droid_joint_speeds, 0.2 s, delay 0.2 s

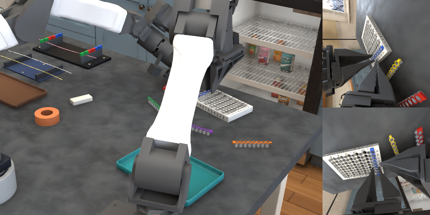R joints 13 56 43 72 97 33, 537 -181 27, 18 -8 -98, 34 94 -1, 13. L joints 32 70 41 20 53 57, 531 -156 21, 18 -83 -52, -3 53 -85, 0. Camera -423 -554 510, 78 41 -47, 48 -88 4

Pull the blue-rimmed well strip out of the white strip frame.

[0.00, 0.00, -0.01, 0.00, -0.02, 0.01, 1.00, 0.00, 0.00, 0.00, 0.00, -0.01, 0.00, 1.00]
